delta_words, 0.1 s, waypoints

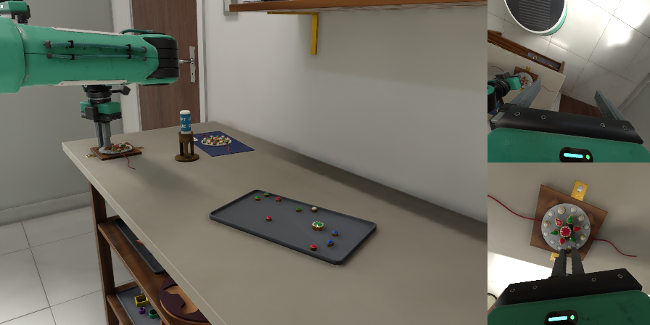R -410 333 1174, 0 100 -1, 90 -1 -45, 11. L -663 62 1259, 0 100 0, -74 0 67, 110. Base. Camera 1174, 0 32 95, 100 0 0

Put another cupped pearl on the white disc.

R right 1 down 3 tipaway 0 close 3 L right 0 tipaway 0 B500500501
